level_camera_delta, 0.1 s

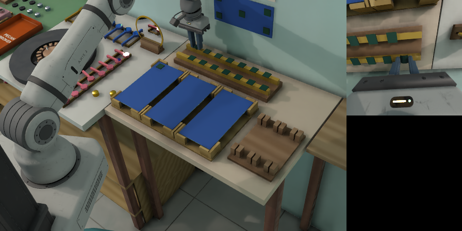R -15 917 1268, 4 100 -3, -77 5 64, 22. Base. Camera 962, -8 71 70, 99 11 0

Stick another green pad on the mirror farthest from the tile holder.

R496489497
